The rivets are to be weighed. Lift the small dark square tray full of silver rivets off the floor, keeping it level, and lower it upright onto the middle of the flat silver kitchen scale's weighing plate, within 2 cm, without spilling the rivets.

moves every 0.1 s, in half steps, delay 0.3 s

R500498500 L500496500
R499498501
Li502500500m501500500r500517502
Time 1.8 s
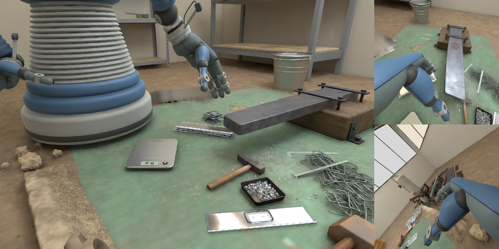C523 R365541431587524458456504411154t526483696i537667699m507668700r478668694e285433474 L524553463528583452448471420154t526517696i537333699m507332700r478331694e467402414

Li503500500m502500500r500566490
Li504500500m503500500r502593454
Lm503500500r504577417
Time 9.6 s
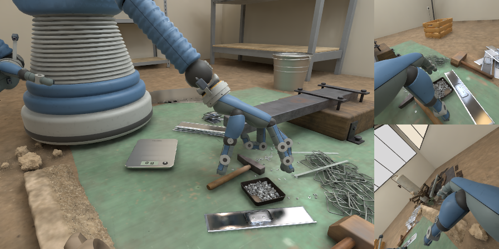C523 R365542431587525458456504411154t526483696i537667699m507668700r478668694e280437467 L544593391503592461400503499154t526518696i541333699m511332700r482436607e444452447

L500542489517506499500
L498530493
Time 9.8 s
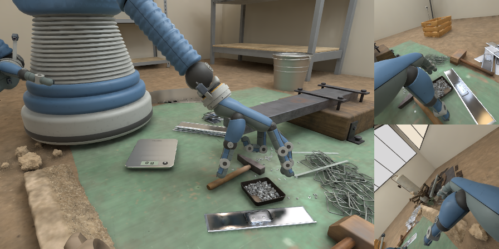C523 R365542431587525458455504411154t526483696i537667699m507668700r478668694e280437467 L544596389503594467400503500154t526518696i541333699m511332700r482436607e447453448

L499526507
L499518513e604488528
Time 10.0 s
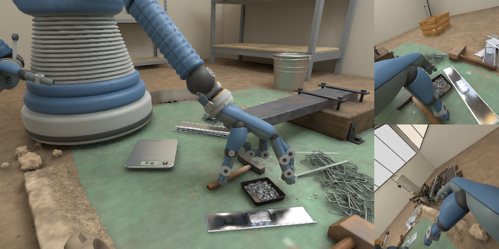C523 R365542431587525458455504411154t526483696i537667699m507668700r478668694e280437467 L545600387503597475400503502154t526518696i541333699m511332700r482436607e455455452

hold
hold
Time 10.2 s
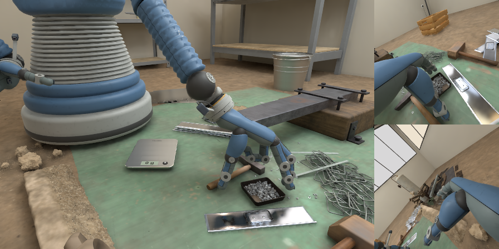C523 R365542431587525458456504411154t526483696i537667699m507668700r478668694e280437467 L545604387503598479400504503154t526518696i541333699m511332700r482436607e467456457

hold
hold
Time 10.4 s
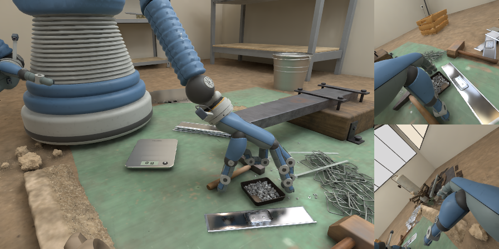C523 R365542431587525458456504411154t526483696i537667699m507668700r478668694e280437467 L545606388504598479400505503154t526518696i541333699m511332700r482436607e474455459

L500492503501500501500
hold
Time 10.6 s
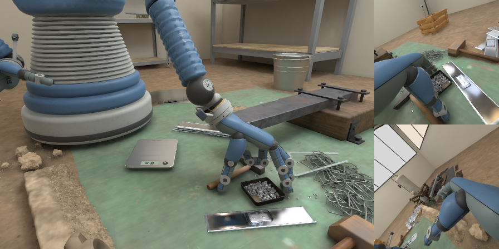C523 R365542431587525458456504411154t526483696i537667699m507668700r478668694e280437467 L545607388503598478400504504154t526518696i542333699m511332700r482436607e475455459

hold
hold
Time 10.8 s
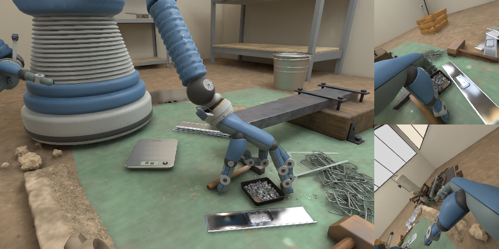C523 R365542431587525458456504411154t526483696i537667699m507668700r478668694e280437467 L545607388503597478400504504154t526518696i542333699m511332700r482436607e476455459

L494492500t500493502i500511501m500508500
L492492500t500488502i500516501m500512500e490502496
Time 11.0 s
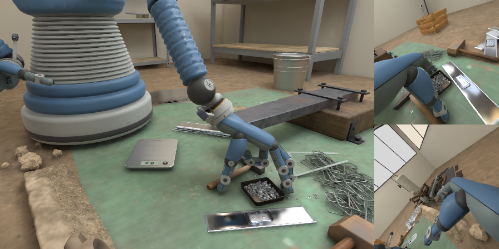C523 R365542431587525458456504411154t526483696i537667699m507668700r478668694e280437467 L545607388503598478400504504154t526518696i541333699m511332700r482436607e477454459

L490492499i500513500m500512500e494500497
L487492499501500501500t500488500i500495500m500512500
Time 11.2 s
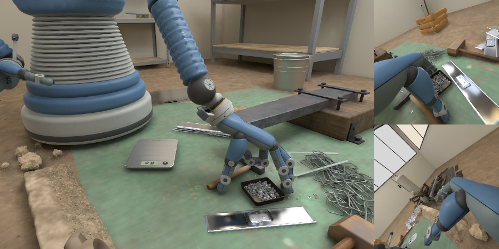C523 R365542431587525458456504411154t526483696i537667699m507668700r478668694e280437467 L545607388503598479400503504154t526518696i542333699m511332700r482436607e477454459

L487492499t500490499m500513500
L489492500503500500500t500489500m500513500
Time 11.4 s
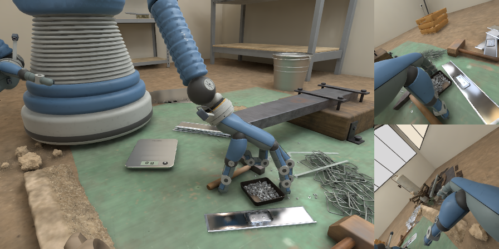C523 R365542431587525458456504411154t526483696i537667699m507668700r478668694e280437467 L545607388503598479400504504143t527511698i541344700m511339699r482436607e477454459

L489494500503500500500t500487500m500513500
L490494502503502500500t500486500m500513500e487502496
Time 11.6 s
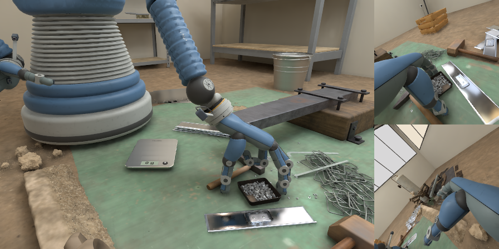C523 R365542431587525458456504411154t526483696i537667699m507668700r478668694e280437467 L544607388502598479400503504134t526504698i542342700m511346699r482436607e476454458

L490494502503502500500t500486500m500499500e489502498
L490494505503502500500t500487501e481504497
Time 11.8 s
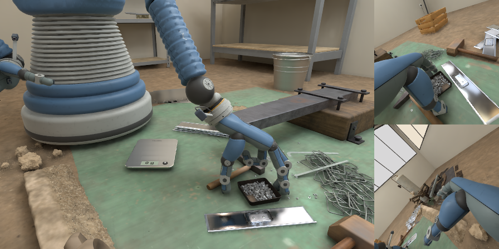C523 R365542431587525458456504411154t526483696i537667699m507668700r478668694e280437467 L543607388502598480400503504127t527499698i541339700m511353699r482436607e474454457

L489494503503500500500t500487501e487502496
L490494505503500500500
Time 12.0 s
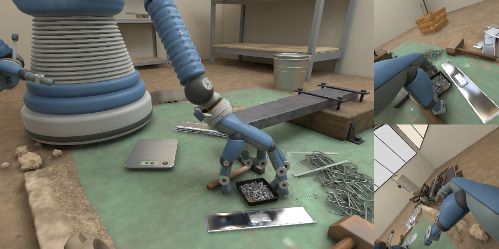C523 R365542431587525458456504411154t526483696i537667699m507668700r478668694e280437467 L543607387502598481400503504120t526495698i541339700m511358699r482436607e475454457

L490494505504500498500m500499501
L490494505504502498500t500491500
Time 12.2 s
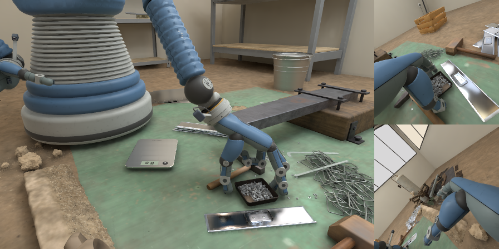C523 R365542431587525458456504411154t526483696i537667699m507668700r478668694e280437467 L542607387502598482400503505116t527489698i541339700m511356699r482436607e473454457

L490494505504502498500
L492496503t499492499m500501500
